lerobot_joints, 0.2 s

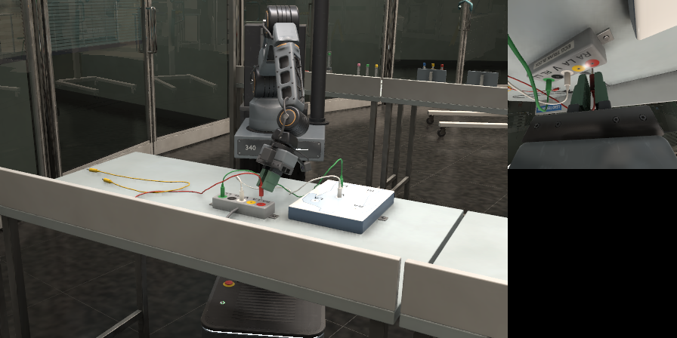R joints -14 41 103 -56 31 105, 575 42 85, 36 -35 -86, 69 72 0, 11. Torso joints 544. Base. Camera 2110 188 598, -95 -11 -29, -12 99 1
{"j1.pos": -13.5, "j2.pos": 41.4, "j3.pos": 102.8, "j4.pos": -55.9, "j5.pos": 30.7, "j6.pos": 104.9, "grip.pos": 12, "t1.pos": 544.2, "forward.pos": 0.0, "left.pos": 0.0, "turn_left.pos": 0.0}

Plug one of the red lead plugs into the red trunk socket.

{"j1.pos": -13.4, "j2.pos": 42.3, "j3.pos": 102.5, "j4.pos": -56.8, "j5.pos": 30.3, "j6.pos": 105.9, "grip.pos": 0, "t1.pos": 544.2, "forward.pos": 0.1, "left.pos": 0.0, "turn_left.pos": 0.0}
